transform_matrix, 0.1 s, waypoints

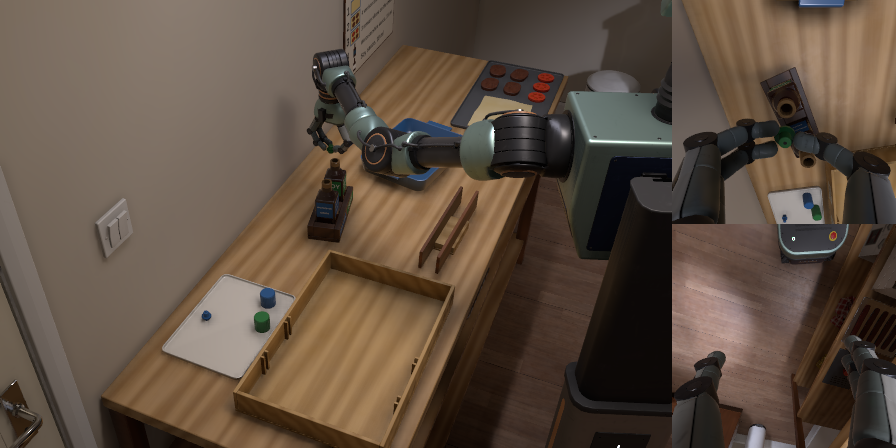R 535 -195 121, 0 0 -100, 0 100 0, 126, tips 0 -75 146, 12 74 147, -12 74 147. L 538 601 194, 0 1 -100, -56 -83 -1, 14, tips 0 18 129, 12 -13 131, -12 -13 130. Base. Camera -1041 497 1229, 78 4 -63, 6 -100 0
right matrix: -1.000 0.000 -0.001 0.535 0.000 1.000 -0.002 -0.195 0.001 -0.002 -1.000 0.121; gripper: 0.126; thumb: 0.000 -0.075 0.146; index: 0.012 0.074 0.147; middle: -0.012 0.074 0.147
left matrix: 0.826 -0.564 -0.002 0.538 -0.564 -0.826 0.008 0.601 -0.006 -0.005 -1.000 0.194; gripper: 0.014; thumb: 0.000 0.018 0.129; index: 0.012 -0.013 0.131; middle: -0.012 -0.013 0.130
base: 0.000 0.000 0.000

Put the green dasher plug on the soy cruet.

right matrix: -1.000 0.000 0.000 0.535 0.000 1.000 -0.001 -0.195 0.000 -0.001 -1.000 0.121
left matrix: 0.826 -0.564 0.005 0.549 -0.564 -0.826 0.012 0.592 -0.003 -0.013 -1.000 0.178; gripper: 0.000; thumb: 0.000 0.012 0.126; index: 0.012 -0.009 0.129; middle: -0.012 -0.009 0.128
base: 0.000 0.000 -0.001
